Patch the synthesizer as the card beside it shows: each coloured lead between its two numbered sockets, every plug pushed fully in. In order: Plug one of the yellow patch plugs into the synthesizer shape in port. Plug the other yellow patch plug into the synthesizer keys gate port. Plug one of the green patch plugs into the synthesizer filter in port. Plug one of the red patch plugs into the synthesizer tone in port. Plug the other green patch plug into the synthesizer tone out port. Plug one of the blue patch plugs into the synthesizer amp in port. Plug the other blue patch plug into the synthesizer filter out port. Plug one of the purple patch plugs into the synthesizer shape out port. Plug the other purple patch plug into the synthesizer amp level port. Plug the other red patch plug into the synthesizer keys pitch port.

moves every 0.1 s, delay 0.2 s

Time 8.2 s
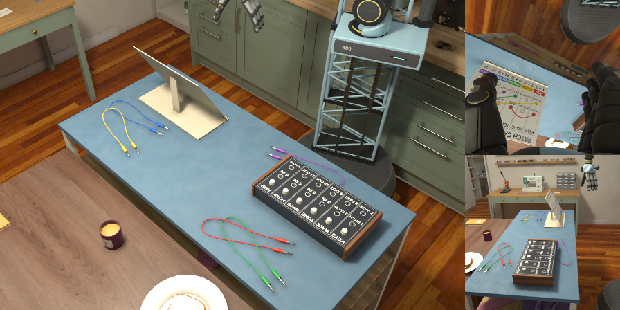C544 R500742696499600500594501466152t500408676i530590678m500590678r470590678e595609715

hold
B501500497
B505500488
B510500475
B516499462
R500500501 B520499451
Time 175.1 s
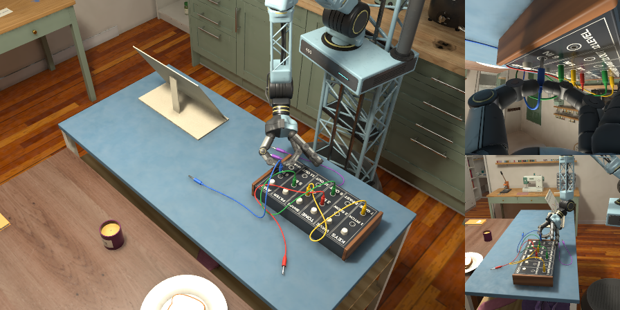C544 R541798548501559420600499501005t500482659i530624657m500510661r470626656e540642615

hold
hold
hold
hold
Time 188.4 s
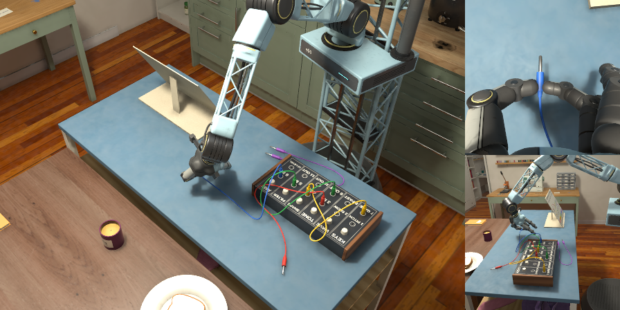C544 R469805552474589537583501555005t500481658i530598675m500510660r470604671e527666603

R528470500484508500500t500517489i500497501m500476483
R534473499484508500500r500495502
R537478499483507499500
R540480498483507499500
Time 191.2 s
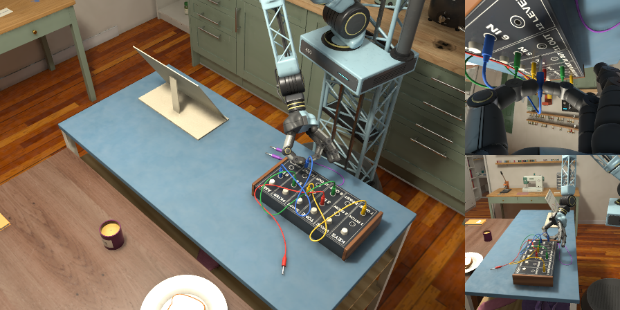C544 R562793547520565427596500527005t500482658i530593677m500510660r470594677e525641637

Rr500502499
R500502499500500499500
R499505499500500497500
R499507499501500496500
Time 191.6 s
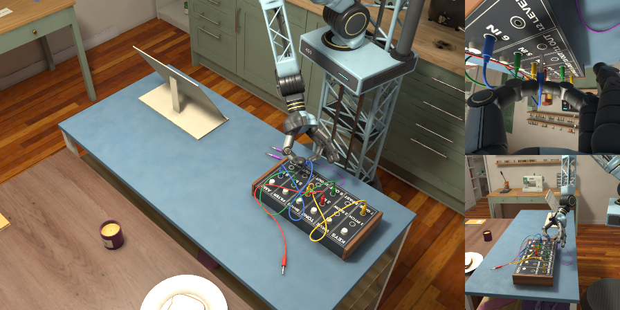C544 R562793547520565427596500527005t500482658i530594677m500510661r470593676e524642637

R499508500501500496500
R500505500
R500504500
R500503500
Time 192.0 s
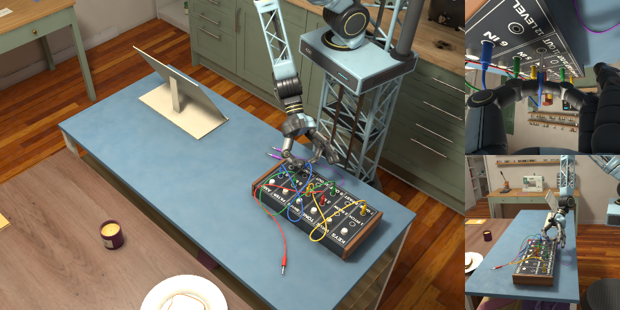C544 R562796547524565428596495527005t500482658i530594677m500510661r470594676e519646638

R501504500
R500504500
R500504500
R499503502
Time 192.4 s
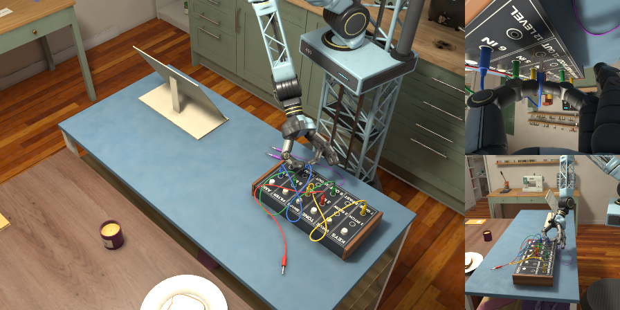C544 R562797547524565428596495527005t500482658i530594677m500510661r470594676e519647637

R499502504
R499501505
R499501504
R500503502
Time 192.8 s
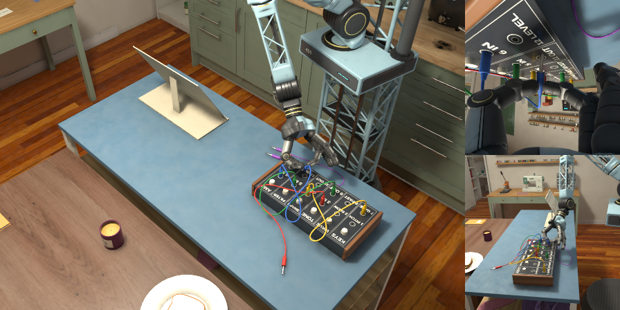C544 R562798548524565428596495527005t500482658i530594677m500510661r470594676e518648637

R500505501
R500507500t500509495i500501500m500487492r500501500
R500507500t500508496m500488493
R500506500
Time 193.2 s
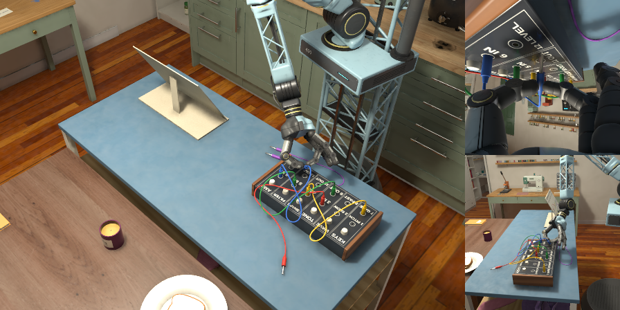C544 R562800549524565428596495527005t500482658i530594677m500510661r470594676e517649636

R500505500
Rr500499500
hold
hold
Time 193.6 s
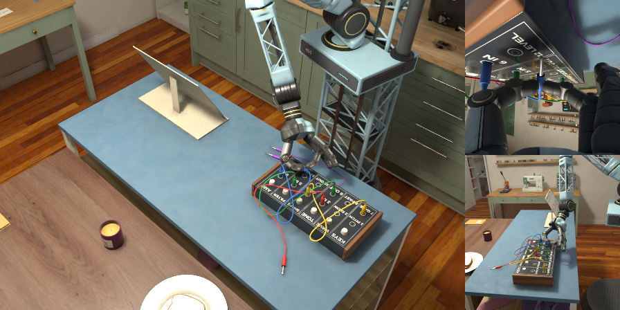C544 R562802549524565428596495527005t500482658i530595677m500510661r470595676e516651634

hold
R500498500
R500496500
R500493500
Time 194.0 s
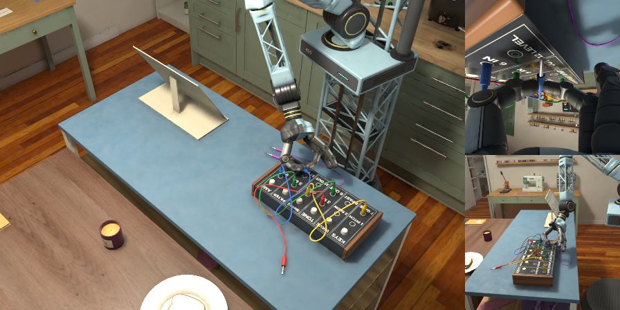C544 R562802549524565428596495527005t500482658i530595677m500510661r470594676e516651634

R500490500
R500489500
R500489500e502492510
hold
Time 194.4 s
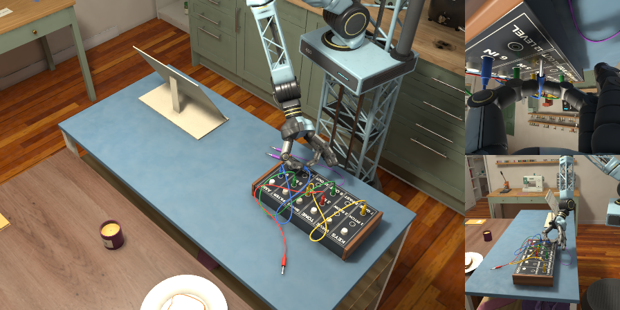C544 R562798549523565428596495526005t500482658i530595677m500510661r470594676e518648637

hold
hold
R501500496
R502501493500500501500
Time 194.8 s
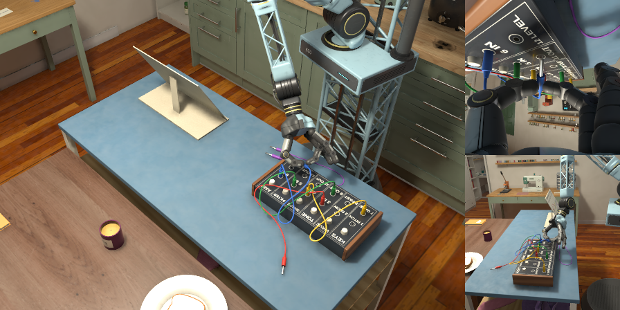C544 R562797549524565428596495527005t500482658i530595677m500510661r470594676e518647638

R503502490500500502500
R504502488
R503502488499500502500
R503502489499500502500
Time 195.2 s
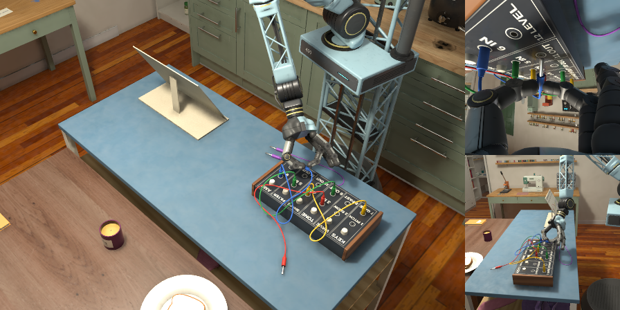C544 R563798545523565428596496527005t500482658i530595677m500510661r470594676e520647634

R503502490500500502500
R503502491500500502500
R502501493
R501501495
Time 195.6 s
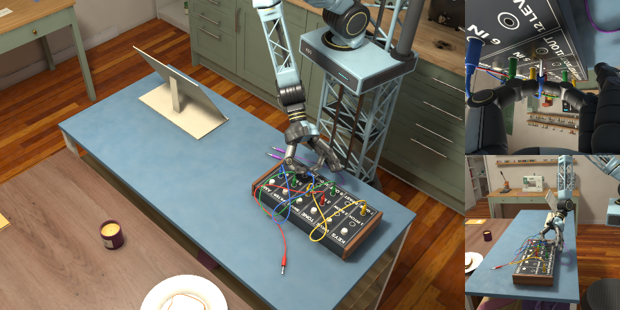C544 R564799541521565427596499527005t500482658i530595677m500510661r470594676e523647628

Rt500509495m500486492
hold
hold
R500499501498501500500
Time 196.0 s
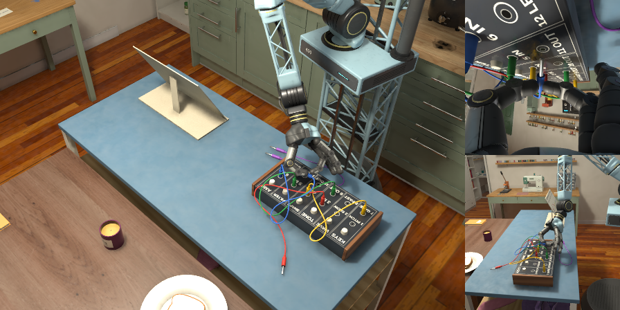C544 R564799539520565427596500527005t500482658i530595677m500510661r470594676e524647627

R500499502495502499500
R499498503491504498500t500510495m500485491
R498498503489505497500t500509495m500486492
R498497504487505497500t500510495m500485491
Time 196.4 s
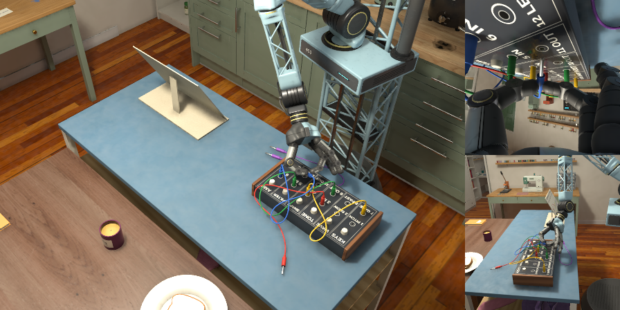C544 R564798540519559421597500523005t500482658i530595677m500510661r470594676e521650627

R499498505487505498500t500511494m500482489e474530502
R498498505487506498500t500513493m500480487
R498499505487506498500t500515491m500478485
R498500505488505498500t500516490m500476483
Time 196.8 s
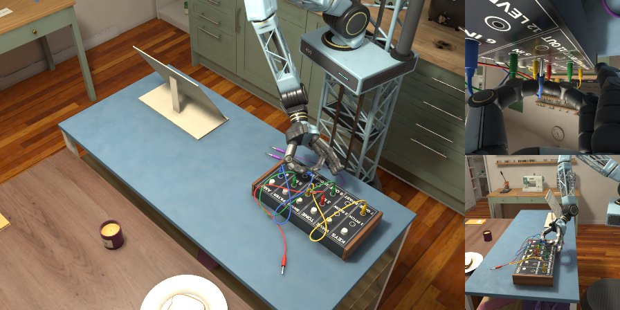C544 R563797541515545412599500516005t500482659i530595677m500510661r470594676e512661627

R498501505489504499500t500518489m500474481
R499501503492503499500t500516490m500475483
R500501502495502500500t500517489m500475482
R500500501497501500500t500516489m500475483
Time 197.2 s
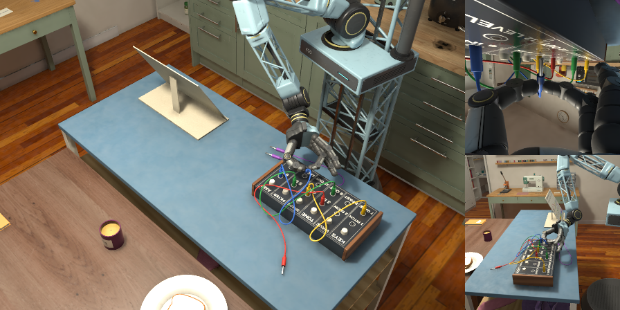C544 R562797543510532406599499510004t500482659i530595677m500510661r470594676e504673627

Rt500513492i500498500m500480487r500497501
R500500500t500510494i500497501m500485491r500496502
Rt500509494m500486492r500498501
Ri500500499r500501500
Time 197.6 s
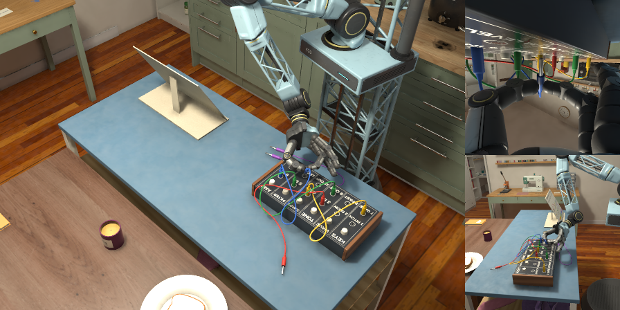C544 R562797543509529405600499509005t500482659i530593677m500510661r470592677e503675627

R500500500i500501499r500502499
R500501500
R501502499
R502503499
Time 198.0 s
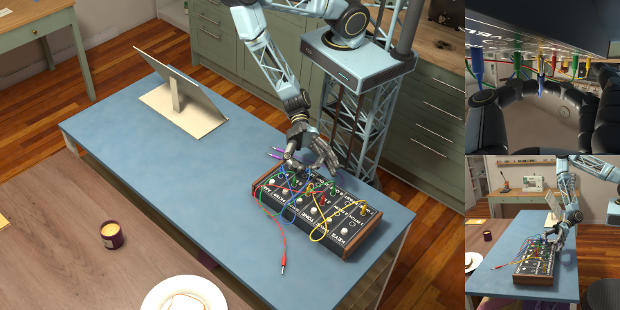C544 R562797543509529405600499509005t500482659i530593677m500510661r470593677e503676627

hold
R500502500
R500503500
R500504500
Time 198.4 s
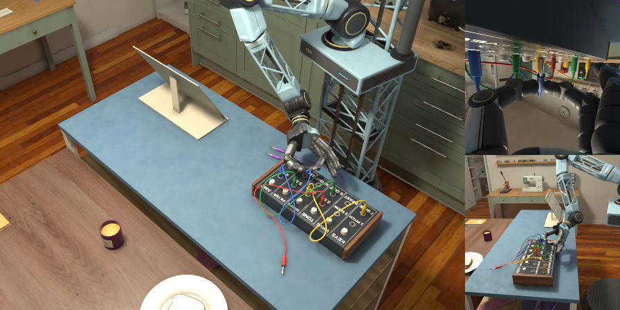C544 R563798543509529405600499509005t500482659i530593677m500510661r470593677e503677626

R500504500i500501500r500501500
R500503501
hold
hold
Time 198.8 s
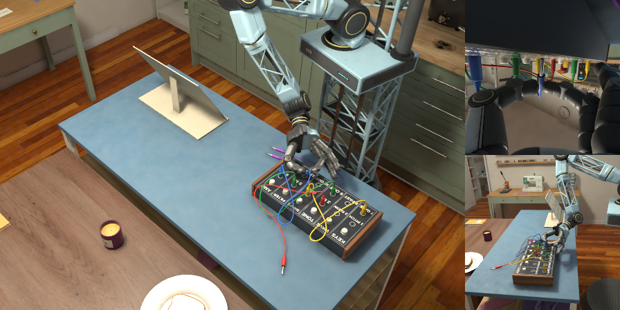C544 R563799543509529405600499510005t500482659i530594676m500510661r470594676e502679625

hold
R499500501
R498501501
R498501502
R499500502501500500500
R500499503504500500500
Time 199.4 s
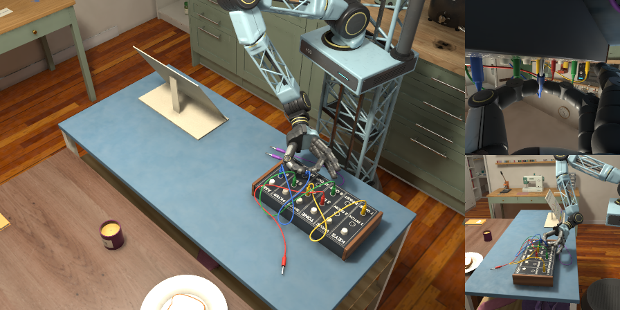C544 R562800543509529405600499510005t500482659i530594676m500510661r470594677e502679626

R500498505506500501500
R500497506507500501500
R500497507508500501500
R500498507508500501500
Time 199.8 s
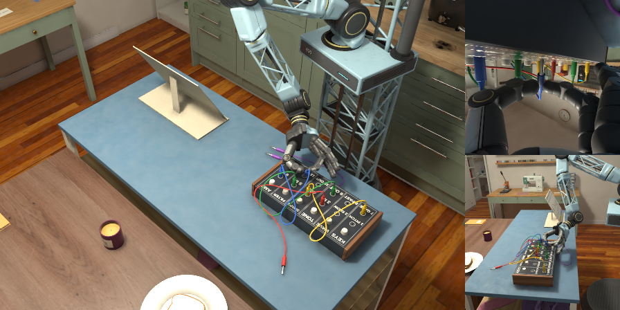C544 R562799545509535407600500509005t500482658i530594676m500510662r470594677e505672626

R500499506508500500500e513477504
R500500505508500500500e512480504
R499500505506500500500t500507497m500490494
R500501503504500501500t500506498m500491495
